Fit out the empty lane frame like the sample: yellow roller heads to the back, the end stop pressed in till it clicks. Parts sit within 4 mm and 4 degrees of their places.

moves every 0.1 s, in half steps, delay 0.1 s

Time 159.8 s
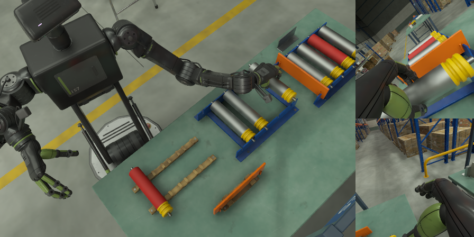C562 R407706317574567494500492400096t515488623i521606624m504606625r487607622l472604602e312721328 L573784437529593524429538440043t516482624i524424625m507424625r490457556l478458551e485782451

L497522503
L497528500
L497534500
L497534500
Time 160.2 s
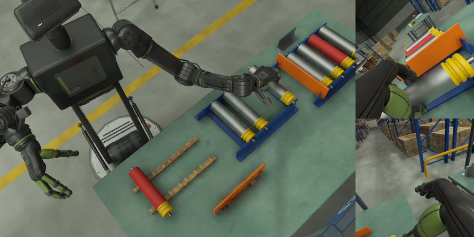C562 R407706317574567494500492400096t515488623i521606624m504606625r487607622l472604602e312721328 L573791437528593525429537440043t516482624i524424625m507424625r490457556l478458551e484784452

L496530501
L496524501t503460486i498520495m499519494
L496514501t501486498i499507499m500507499
L497504500t500501500i500499500m500499500
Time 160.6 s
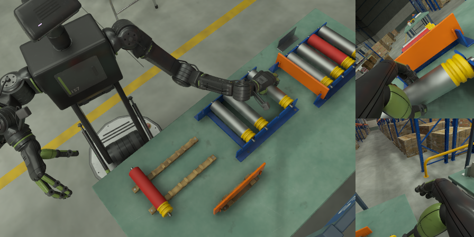C562 R407706317574567494500492400096t515488623i521606624m504606625r487607622l472604602e312721328 L573799438528593525429537440044t515483625i524424625m507424625r490457556l478458551e481786453

Lt500503500i500497500m500497500
Lt501504499i500495500m500495500
L497498500t500511499i500488500m500488500r500502504l500502504
Lt500508500i500492500m500492500r500501504l500501503
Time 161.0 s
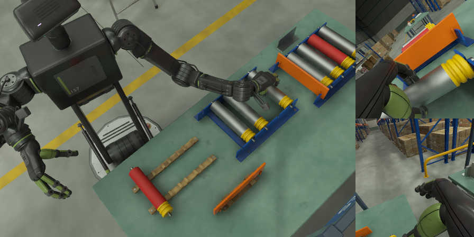C562 R407706317574567494500492400096t515488623i521606624m504606625r487607622l472604602e312721328 L573799437528593525429538440056t516489624i524418626m507418626r490458557l478459552e481786452

Lt499503500i500498500m500498500r500502507l501502506
Lt500498500l501500503
Lt500497500r500500504l500500503
L496500501r500500502l500500502
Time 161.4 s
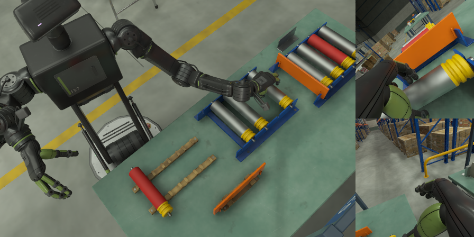C562 R407706317574567494500492400096t515488623i521606624m504606625r487607622l472604602e312721328 L573799437528593525429538440061t515492624i524415626m507415626r490459563l478460557e481786452

Lr500500502
L499498501
Lr500500501l501500501
hold
L497492500l500501501
